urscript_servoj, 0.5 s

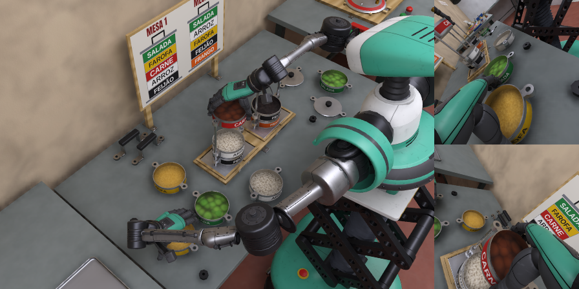R joints 98 6 -81 98 -126 75 -121, 458 186 221, 8 7 -99, 82 57 10, 96, tips 15 -11 122, 21 110 120, 4 108 125, -13 106 122, -28 104 102. L joints 73 82 -88 59 137 -90 -123, 367 540 20, 0 -9 -100, 2 100 -9, 96, tips 15 31 112, 21 -124 112, 4 -125 113, -13 -125 110, -29 -119 90. Torso joints 217. Base. Camera -116 944 1201, 41 -50 -76, -77 -64 0
servoj([1.7130, 0.1077, -1.4126, 1.7167, -2.1908, 1.3126, -2.1072]) # right
rq_move(0) # right
set_thumb([0.015, -0.011, 0.122]) # right
set_index([0.021, 0.110, 0.120]) # right
set_middle([0.004, 0.108, 0.125]) # right
set_ring([-0.013, 0.106, 0.122]) # right
set_little([-0.028, 0.104, 0.102]) # right
servoj([1.2811, 1.4287, -1.5401, 1.0246, 2.3907, -1.5687, -2.1555]) # left
rq_move(0) # left
set_thumb([0.015, 0.031, 0.112]) # left
set_index([0.021, -0.124, 0.112]) # left
set_middle([0.004, -0.125, 0.113]) # left
set_ring([-0.013, -0.125, 0.110]) # left
set_little([-0.029, -0.119, 0.090]) # left
set_torso([0.217])
set_base([0.000, 0.000, 0.0000])

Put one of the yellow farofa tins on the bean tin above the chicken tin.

servoj([1.6523, 0.1198, -1.4864, 1.7323, -2.2731, 1.2550, -2.0653]) # right
rq_move(14) # right
set_thumb([0.012, -0.003, 0.123]) # right
set_index([0.020, 0.104, 0.122]) # right
set_middle([0.005, 0.098, 0.127]) # right
set_ring([-0.011, 0.099, 0.124]) # right
servoj([1.2854, 1.4283, -1.5368, 1.0236, 2.3839, -1.5786, -2.1572]) # left
set_thumb([0.015, 0.026, 0.115]) # left
set_index([0.021, -0.120, 0.116]) # left
set_middle([0.004, -0.118, 0.118]) # left
set_ring([-0.013, -0.120, 0.114]) # left
set_little([-0.028, -0.113, 0.096]) # left
set_base([0.000, 0.000, -0.0004])
